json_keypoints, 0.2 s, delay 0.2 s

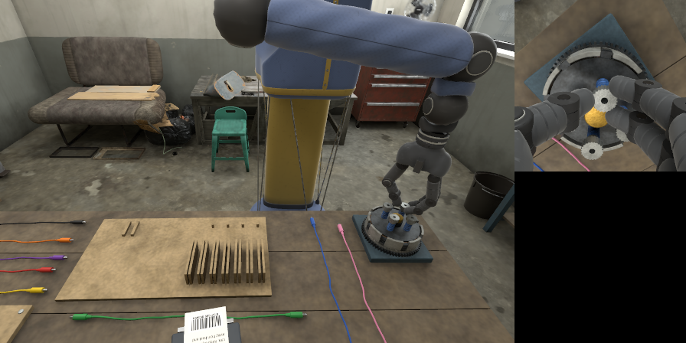R 688 193 118, 1 1 -100, 62 79 1, 11, tips 0 -17 176, 15 17 178, -15 16 178. Base. Camera 1228 -190 579, -82 -1 -57, -2 100 1
{"arm": {"points": [686.5, 192.2, 238.0, 678.0, 180.8, 117.8, 697.1, 205.0, 118.1], "thumb": [0.0, -16.8, 176.3], "index": [15.2, 16.9, 178.4], "middle": [-15.2, 16.1, 178.0]}, "base": [0.0, 0.0, 0.000]}

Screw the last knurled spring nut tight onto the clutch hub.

{"arm": {"points": [685.4, 193.9, 238.1, 677.7, 189.8, 118.0, 695.7, 198.6, 118.2], "thumb": [0.0, -9.8, 173.3], "index": [15.2, 7.9, 175.3], "middle": [-15.2, 12.8, 176.8]}}
